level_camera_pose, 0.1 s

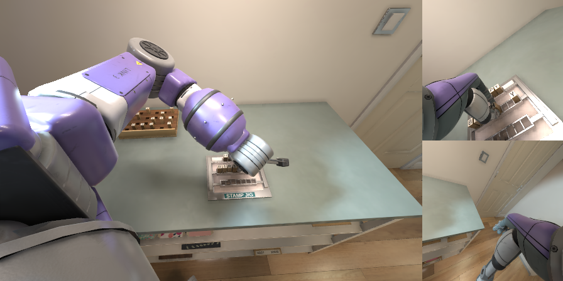R 434 208 -23, 0 100 0, 72 0 69, 96, tips 15 -12 123, 21 106 124, 4 106 125, -13 107 122. L 95 476 321, 0 100 0, 6 0 -100, 3, tips 15 -33 124, 16 -58 125, 7 -45 62, -10 -43 55. Base. Head 46 47. Camera 525, 0 74 68, 100 0 0
R609552244500600500572500569096t500500500i500500500m500500500r500500500 L524619330500600500506500400003t500500500i500500500m500500500r500500500 B500500500 E500500

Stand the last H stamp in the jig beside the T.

L524620330500600500506500400000t501492498i501506498
